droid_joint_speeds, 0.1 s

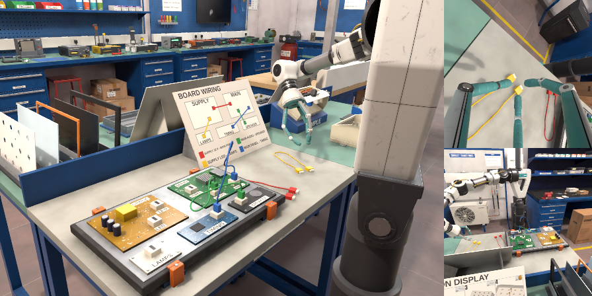R joints 43 80 -68 50 -73 105 69, 256 -611 948, -46 44 -77, 31 90 32, 29, tips 0 -21 200, 18 10 199, -18 11 199. Torso joints 481. Base. Camera 36 580 1377, 39 -84 -37, -90 -43 2

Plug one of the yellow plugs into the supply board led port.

[-0.14, -0.26, -0.06, -0.35, 0.01, 0.01, -0.17, 0.84, 0.000, 0.000, 0.000, 0.000, 0.000, 0.000, 0.000, 0.000, 0.000, 0.000, 0.000, 0.000, 0.00]
